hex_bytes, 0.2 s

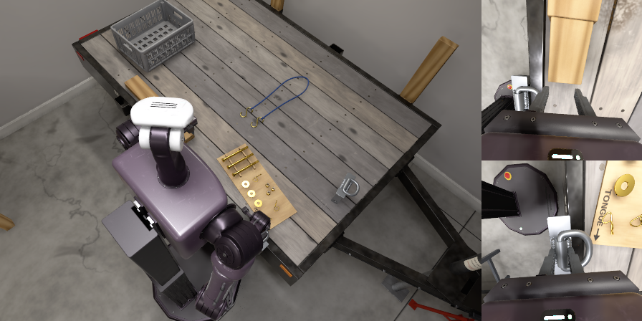R 124 1431 406, 0 100 0, 72 0 69, 24. L -219 1429 931, 0 100 1, 73 0 69, 50. Base. Camera 2246, 3 88 48, 100 -4 0

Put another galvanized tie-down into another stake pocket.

8077FD95C800800800FFF8008008008008008008B4800800800
